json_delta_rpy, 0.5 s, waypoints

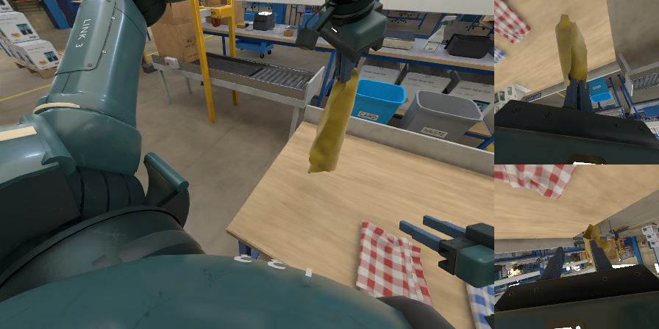R 453 -96 196, 49 66 -57, -80 60 0, 48. L 529 169 408, 47 -8 -88, 49 85 18, 3. Base. Head 41 46. Camera 90 54 552, 52 46 -72, 66 -75 0

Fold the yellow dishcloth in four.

{"right": {"position": {"x": 0.2, "y": -0.4, "z": -0.2}, "rotation": {"roll": 0.1, "pitch": 0.0, "yaw": 0.0}}, "left": {"position": {"x": 24.8, "y": -50.2, "z": 0.4}, "rotation": {"roll": -0.2, "pitch": 0.0, "yaw": -4.7}, "grip": 0.00}, "base": {"forward": -12.0, "left": 3.1, "turn_left": 4.5}}
